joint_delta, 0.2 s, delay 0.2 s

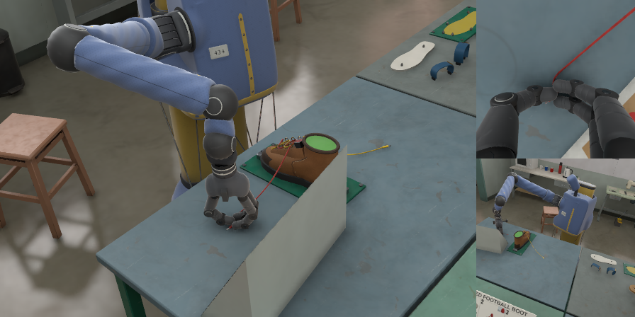R joints 125 42 -128 92 -74 26 81, 822 -377 803, 0 5 -100, 59 81 4, 0, tips 0 -9 159, 15 5 159, -15 7 160. Torso joints 405. Base. Camera 1942 -880 1911, -73 35 -59, 49 87 -9

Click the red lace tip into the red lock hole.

R507500503498491506496501t500503499i500499499m500496498
